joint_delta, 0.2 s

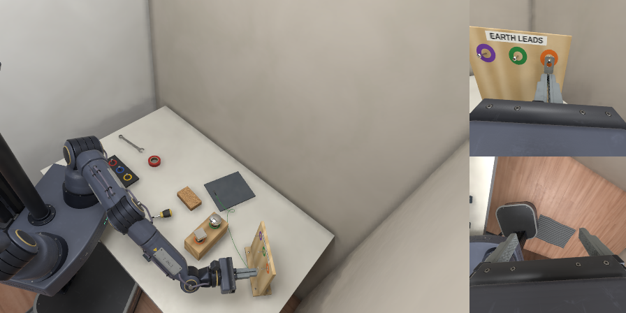R joints 28 -9 5 96 -18 84 -23, 304 -415 1194, 0 0 -100, 0 -100 0, 110. L joints -38 99 -39 45 -98 51 -40, 771 -15 962, 94 34 1, 34 -94 0, 2. Torso joints 576. Base. Camera 642 -442 2021, -3 67 -75, 97 20 14

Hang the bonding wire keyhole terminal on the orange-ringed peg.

L513505499477501494488498 B500500500
